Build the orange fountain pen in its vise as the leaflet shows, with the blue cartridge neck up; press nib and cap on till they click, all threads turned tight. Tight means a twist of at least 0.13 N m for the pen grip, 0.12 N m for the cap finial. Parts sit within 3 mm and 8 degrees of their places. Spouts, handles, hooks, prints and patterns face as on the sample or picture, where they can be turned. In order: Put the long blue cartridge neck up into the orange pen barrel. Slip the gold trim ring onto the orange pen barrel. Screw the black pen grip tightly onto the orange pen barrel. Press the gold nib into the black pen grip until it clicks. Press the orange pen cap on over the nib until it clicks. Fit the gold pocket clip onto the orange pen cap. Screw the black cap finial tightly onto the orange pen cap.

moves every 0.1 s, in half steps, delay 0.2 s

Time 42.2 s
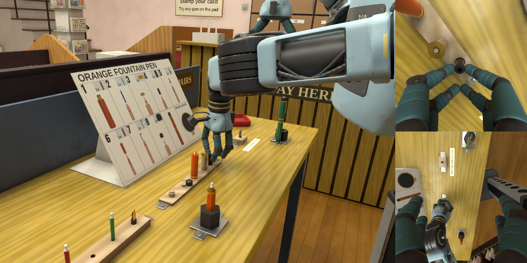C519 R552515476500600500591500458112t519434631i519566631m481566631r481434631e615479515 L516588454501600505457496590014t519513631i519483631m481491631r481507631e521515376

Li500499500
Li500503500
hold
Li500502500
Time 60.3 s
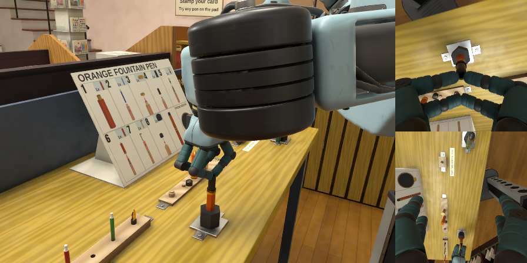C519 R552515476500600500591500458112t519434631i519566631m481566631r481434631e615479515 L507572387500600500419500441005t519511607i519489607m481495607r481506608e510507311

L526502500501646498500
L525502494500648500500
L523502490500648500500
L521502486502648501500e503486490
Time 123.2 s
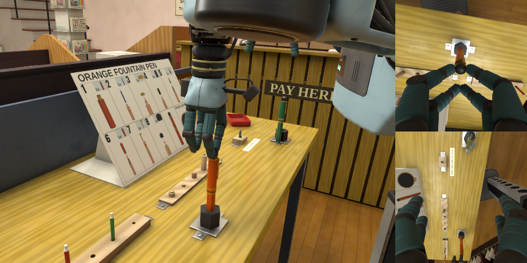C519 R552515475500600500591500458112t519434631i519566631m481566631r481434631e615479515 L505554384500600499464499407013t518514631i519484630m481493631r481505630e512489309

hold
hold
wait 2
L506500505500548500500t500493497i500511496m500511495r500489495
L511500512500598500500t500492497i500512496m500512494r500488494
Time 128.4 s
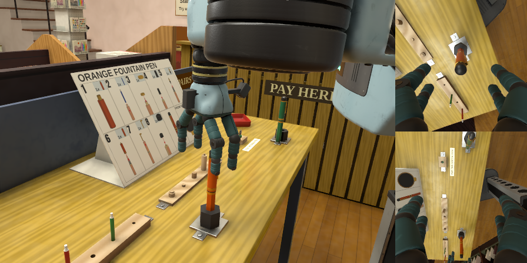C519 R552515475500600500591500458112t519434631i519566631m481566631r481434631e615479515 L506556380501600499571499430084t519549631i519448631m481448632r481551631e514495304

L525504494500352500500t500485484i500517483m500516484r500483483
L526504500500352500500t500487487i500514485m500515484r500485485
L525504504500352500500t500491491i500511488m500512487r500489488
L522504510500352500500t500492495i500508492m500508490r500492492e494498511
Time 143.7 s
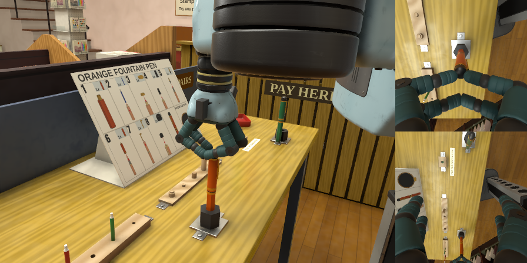C519 R552515475500600500591500458112t519434631i519566631m481566631r481434631e615479515 L507558379500600500583500444007t519511609i519488609m481495607r481505606e514494303

L496502502499544502500
L498502503500544500500
L496502505500546500500t500485487i500522479m500516484r500484485
L496502505500546500500
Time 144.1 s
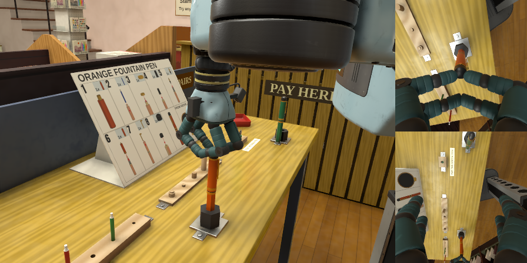C519 R552515475500600500591500458112t519434631i519566631m481566631r481434631e615479515 L506558380500600500568500427007t519511609i519488609m481496607r481505606e514494304

L496502505500546500500t500485486i500523478m500517483r500484483
L499502504500546500500
L499502504499540502500
L500502503499532502500
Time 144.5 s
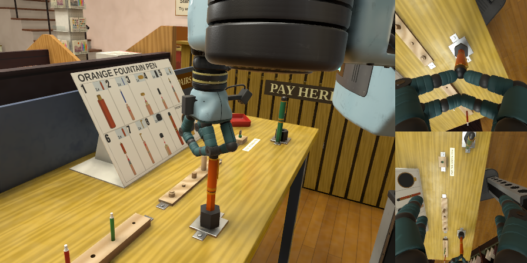C519 R552515475500600500591500458112t519434631i519566631m481566631r481434631e615479515 L505558381500600500544500410007t519511609i519488609m481496607r481505606e513495305

L502502501499522502500
L502502501500518500500
L501500498500500500500
hold
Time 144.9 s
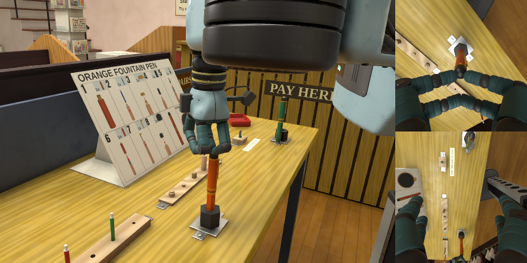C519 R552515475500600500591500458112t519434631i519566631m481566631r481434631e615479515 L505558382500600500527500404007t519511609i519488609m481496607r481505606e513495306

hold
hold
hold
hold
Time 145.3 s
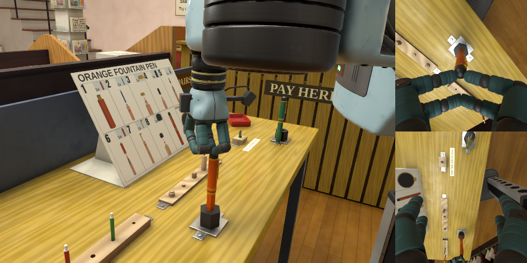C519 R552515475500600500591500458112t519434631i519566631m481566631r481434631e615479515 L505558382500600500528500404007t519511609i519488609m481496607r481505606e513495306

L501498498t500492494i500513491m500509493r500491493
Lt500501500i500499500m500499500r500501500
L501496498t500503500i500497500m500498500r500502500
L502492497t500505500i500495500m500496500r500504500
L502476491t500512500i500488500m500486500r500513500
L499460482t500509500i500492500m500486501r500513501
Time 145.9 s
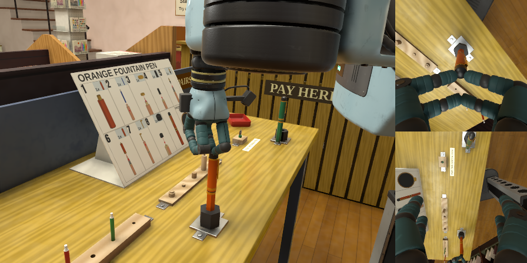C519 R552515475500600500591500458112t519434631i519566631m481566631r481434631e615479515 L505558382500600500529500404009t519512609i519487609m481493607r481507607e513495306

L495448458r500512502
L491446434m500493501
L490454423
L490466426
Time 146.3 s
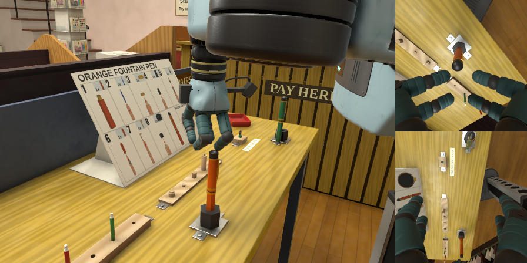C519 R552515476500600500591500458112t519434631i519566631m481566631r481434631e615479515 L504552378500600500528500404028t519522609i519478610m481480608r481520608e516492300

L496482448
hold
hold
L501498498
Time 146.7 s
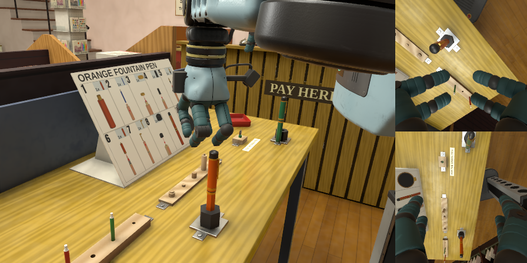C519 R552515475500600500591500458112t519434631i519566631m481566631r481434631e615479515 L503547367500600501528501404028t519522609i519478610m481478609r481522609e522492293

hold
hold
hold
hold
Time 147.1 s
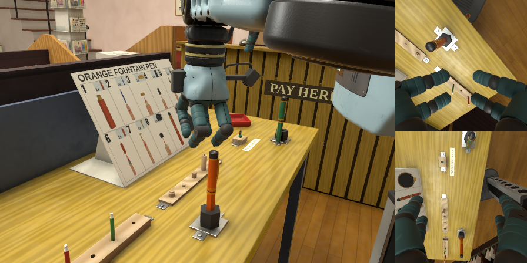C519 R552515476500600500591500458112t519434631i519566631m481566631r481434631e615479515 L503546367500600500528500404028t519522609i519478610m481478609r481522609e522492293

L501500498
hold
hold
hold
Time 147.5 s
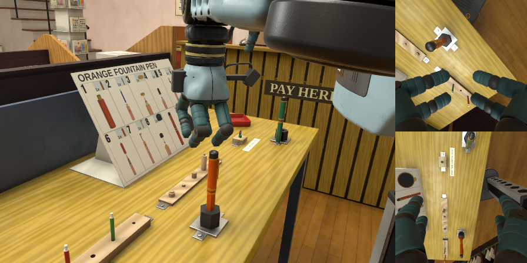C519 R552515475500600500591500458112t519434631i519566631m481566631r481434631e615479515 L503546367500600500528500404028t519522609i519478610m481478609r481522609e522492293

hold
hold
hold
hold
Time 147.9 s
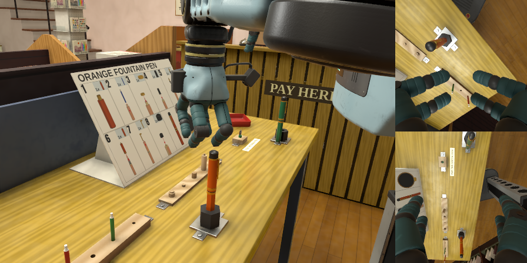C519 R552515475500600500591500458112t519434631i519566631m481566631r481434631e615479515 L503546367500600500528500404028t519522609i519478610m481478609r481522609e522492293

done
